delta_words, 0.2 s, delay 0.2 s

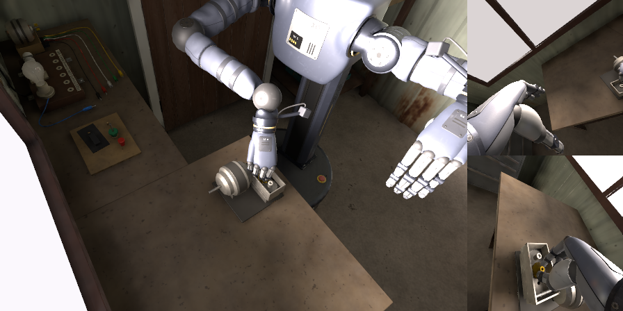R 127 763 486, 0 100 -2, -2 -2 -100, 2, tips 15 35 124, 16 59 125, 6 44 67, -10 42 59, -22 41 54. L 357 481 336, 0 100 0, 71 0 71, 96, tips 15 12 123, 21 -106 124, 4 -106 125, -13 -107 122, -28 -104 102. Base. Camera 1652, 4 81 58, 100 -5 0

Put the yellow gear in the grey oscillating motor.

R up 10 away 1 open 8t500494500i499505500m500500502r500499503l500500501 B500500500
